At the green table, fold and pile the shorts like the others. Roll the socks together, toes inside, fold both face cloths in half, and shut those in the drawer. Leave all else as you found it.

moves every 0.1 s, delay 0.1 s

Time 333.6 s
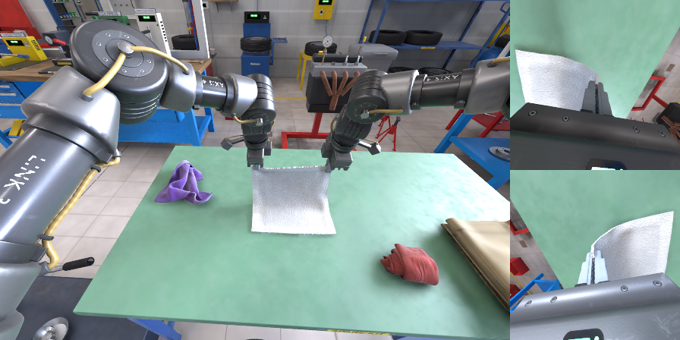C542 R563613376502596527495527404003e602522317 L502613379502596527505473596003e456523323 E500542

hold
R501501494502500500500 L500501493502500500500
R501502488503499500500 L500502486503500500500
R501502485504499500500 L501502481504500500500
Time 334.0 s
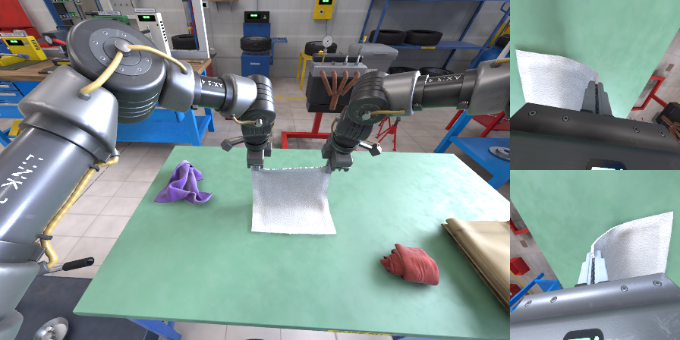C542 R563613373501596529495529404003e604522316 L502613376502596529505471595003e454522323 E500542

R501502485504499500500 L501502481504499500500
R501503485504500500500 L500503482504499500500
R501503485504500500500 L500503483503500500500
R501503485504499499500 L500503483503500500500
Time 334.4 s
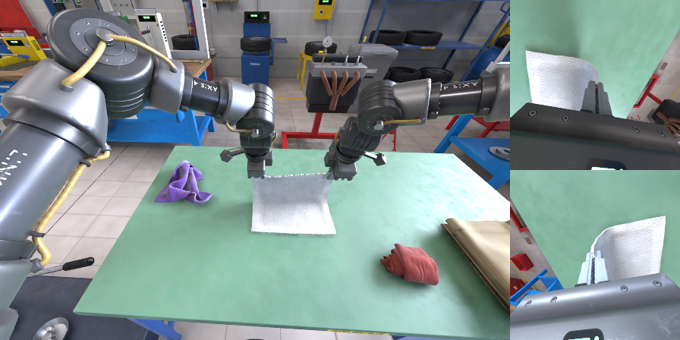C542 R563615367501594534495534406003e609523314 L503614369502594534504466594003e451520323 E500542

R501503485504499499500 L500503483504499500500
R500505486505500500500 L500505483505499500500
R500507486505500500500 L500508485506500500500
R500509486506500500500 L500510486506500500500
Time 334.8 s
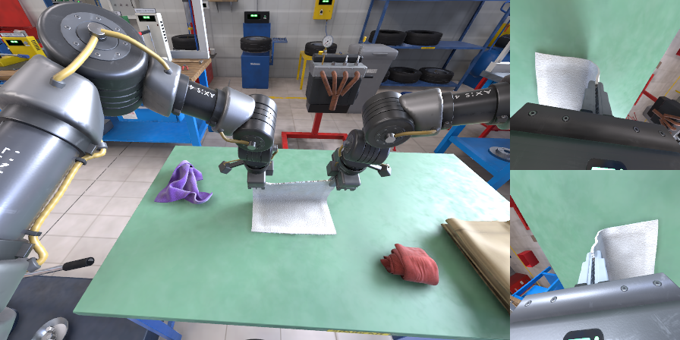C542 R563617362501591540496540409003e612524313 L503617362502591541503459591003e451520323 E500542

R500509487506500500500 L499510487506500500500
R500509487506500500500 L499509486506500500500
R500509486506500499500 L499508486506500500500
R499509486506500499500e502513504 L499508486506500500500
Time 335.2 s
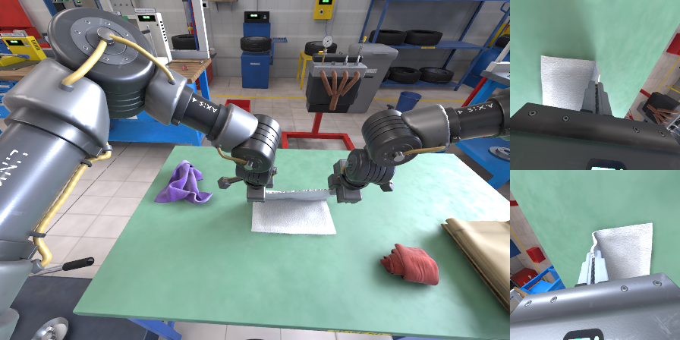C542 R563620357501588547496547412003e613526313 L503620357502588547503453588003e453521323 E500542

R499509487506500500500 L499509487506500500500
R500510488506500500500 L500510488506500500500
R500510490506500500500 L500511490506499500500e512512502
R499511490505500499500 L499512490505499500500e509517504
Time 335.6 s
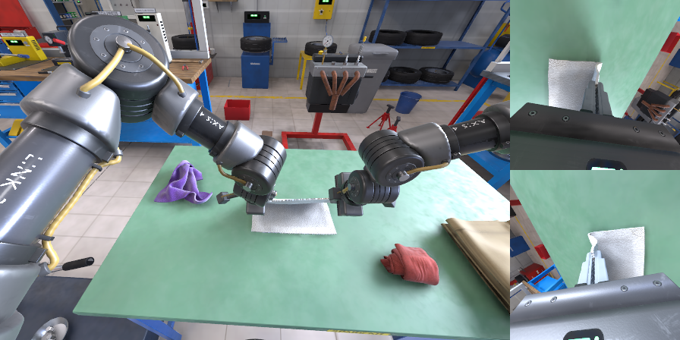C542 R563624351502584555497555417003e612531316 L502624352503583555503445583003e458524323 E500542

R499511490505500499500 L498512490505500500500e510516503
R499512490505500500500 L499511491505500501500
R500512490505500500500 L500511491505500501500
R501511490505500500500 L500511490505500500500
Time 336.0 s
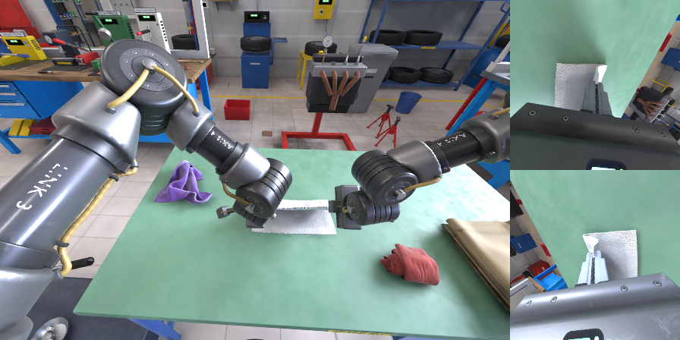C542 R563629347502580560497560420003e608536319 L502629348502580561503439579003e464529323 E500542

R500511491505500499500 L500512490505500500500
R499511493505500499500 L499512492505500500500
R499512494504500499500 L498512493504500500500
R500512494503500500500e476509511 L499512494504500500500
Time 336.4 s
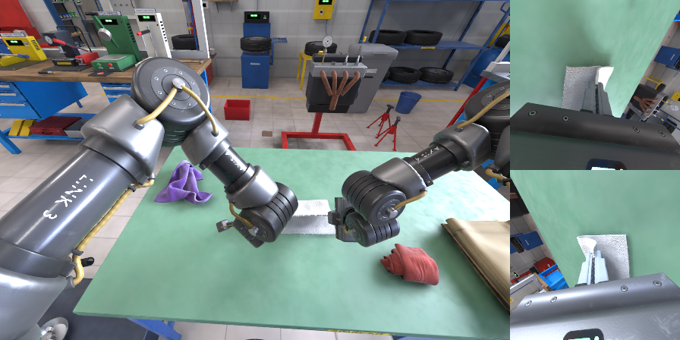C542 R563634344502576565497565424003e600540324 L502634344503576565503434575003e470534322 E500542

R501512494503500500500e472506511 L500511495504500500500
R501512494504500500500 L500512494503499500500
R500511495504500500500 L499511494503500500500
R499507498 L499507497
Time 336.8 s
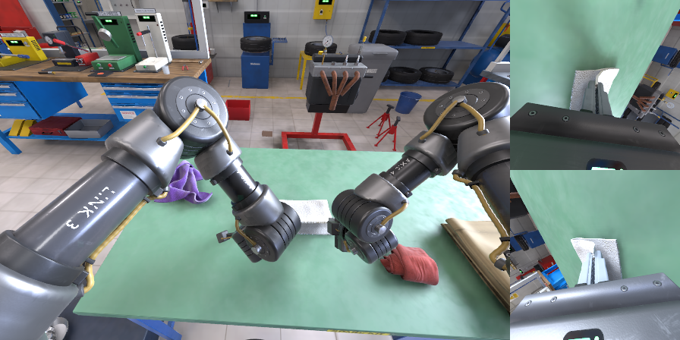C542 R563639341502572569497569428003e588544328 L502639342503573569502431572003e476540321 E500542

R500502500
hold
hold
hold
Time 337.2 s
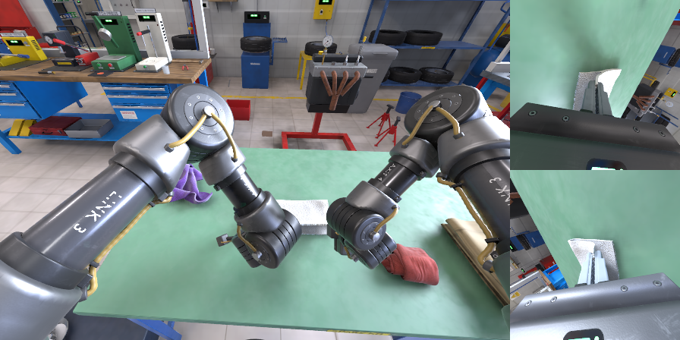C542 R563640341502572569497569428003e585544329 L502640342503572569503431572003e477541321 E500542

hold
R500507499498500500500 L500507498499499500500
R500513498497500500500 L500513497497499500500
R501511498 L500511498
R500504499499500500500
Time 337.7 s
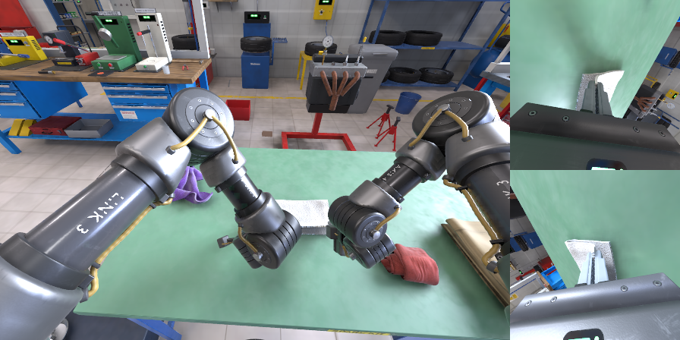C542 R563643341503574567497567426003e591548328 L502643341502574567502433574003e476543322 E500542

hold
hold
hold
R501500497498500500500 L501500497498500500500
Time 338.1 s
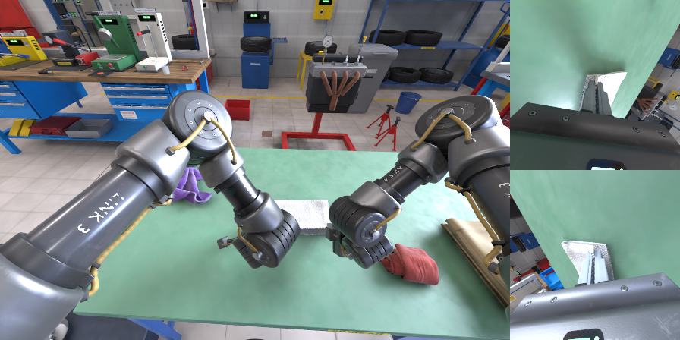C542 R563643340503574567497567426003e592548328 L502643341502574567502433574003e476543322 E500542

R500500494497500500510 L500500494496501500510
R500499494497500500507 L500499494497500500507
R500498497499500500516 L499498497499500500514
R500498499 L500498499
